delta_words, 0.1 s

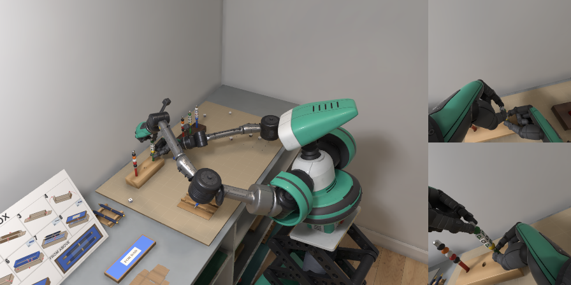R -261 1017 1316, -71 37 -60, -65 -1 76, 0, tips 16 37 125, 16 56 125, 6 45 63, -10 43 56, -22 42 51. L -264 921 1309, 16 92 37, 93 -1 -36, 1, tips 15 -34 124, 17 -56 125, 6 -45 63, -10 -42 56, -22 -42 51. Base. Camera 1092, 0 58 81, 100 -1 0

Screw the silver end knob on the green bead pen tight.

R away 1 tipaway 0t501518494i503483493r500500500l500500500 L left 1 up 1 away 2 cw 9 close 1t500492498i501508497m500500500r500500500l500500500
